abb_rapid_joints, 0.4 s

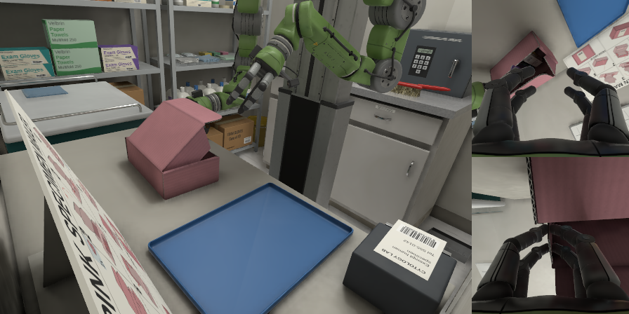R joints -41 -24 -2 113 85 50 165, 473 -84 988, 99 -4 -14, 5 100 4, 0, tips 18 -8 146, 18 5 146, -18 7 146, -18 -6 146. L joints -22 -57 45 133 138 95 41, 385 138 1083, 70 -3 -71, 47 78 42, 50, tips 18 33 147, 18 -33 147, -18 -33 147, -18 33 146. Torso joints 811. Base. Camera 823 639 1279, -59 -67 -46, -77 64 5
T_ROB_R: MoveAbsJ [-40.6,-24.4,-2.0,113.1,85.2,50.3,165.2], vmax, fine, tool0;
T_ROB_R: g_MoveTo 0.0;
T_ROB_R: Set_thumb [18.2,-8.0,146.4];
T_ROB_R: Set_index [18.4,5.0,145.8];
T_ROB_R: Set_middle [-18.4,7.4,146.2];
T_ROB_R: Set_ring [-18.4,-6.0,146.3];
T_ROB_L: MoveAbsJ [-21.6,-56.9,45.3,133.2,138.1,94.6,40.9], vmax, fine, tool0;
T_ROB_L: g_MoveTo 49.8;
T_ROB_L: Set_thumb [18.4,33.0,146.7];
T_ROB_L: Set_index [18.4,-32.8,147.0];
T_ROB_L: Set_middle [-18.4,-32.8,146.9];
T_ROB_L: Set_ring [-18.4,33.2,146.4];
Set_torso [810.7];
Set_base [0.0,0.0,0.0];

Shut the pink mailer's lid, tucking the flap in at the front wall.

T_ROB_R: MoveAbsJ [-40.5,-24.1,-2.4,112.4,84.3,50.1,166.7], vmax, fine, tool0;
T_ROB_R: Set_thumb [18.4,8.8,137.6];
T_ROB_R: Set_index [17.4,-15.1,134.8];
T_ROB_R: Set_middle [-18.4,-15.0,134.3];
T_ROB_R: Set_ring [-18.4,13.6,135.9];
T_ROB_L: MoveAbsJ [-24.6,-44.9,78.1,97.1,119.4,138.1,-7.6], vmax, fine, tool0;
T_ROB_L: g_MoveTo 49.9;
T_ROB_L: Set_thumb [18.4,33.1,146.6];
T_ROB_L: Set_index [18.4,-32.9,146.9];
T_ROB_L: Set_middle [-18.4,-32.9,146.8];
Set_torso [814.0];
Set_base [-0.2,-0.1,0.0];
